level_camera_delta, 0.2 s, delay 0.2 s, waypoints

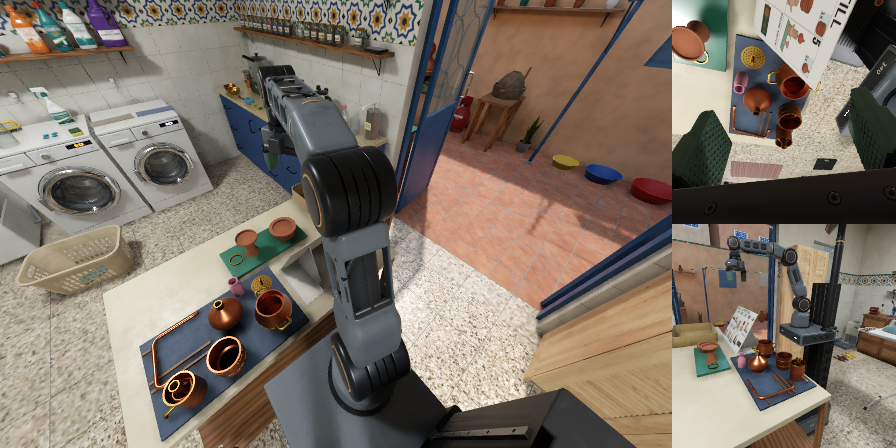R -123 323 520, -1 100 -6, 91 -2 -40, 94. Base. Camera 1613, 0 72 70, 100 0 0

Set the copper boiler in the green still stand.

R440494499498533501500 B500500500
